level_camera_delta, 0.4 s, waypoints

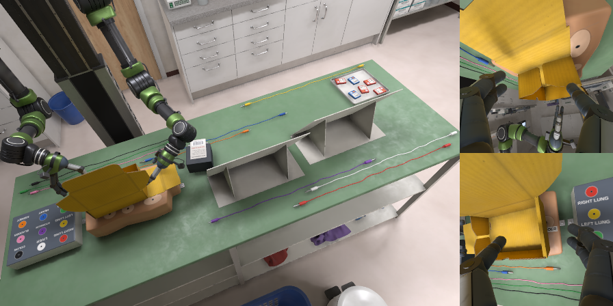R -686 859 510, 34 89 -31, -92 24 -31, 99, tips 0 -59 145, 12 57 147, -12 58 147. L -414 921 595, -69 72 -8, -11 -21 -97, 98, tips 0 59 146, 12 -56 147, -12 -56 147. Base. Camera 1078, -8 81 59, 100 9 0

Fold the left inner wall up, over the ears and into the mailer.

R514493506505517513478t500509500i500493500m500492500 L531496513475547464465t500482493i500519490m500519490 B500500500
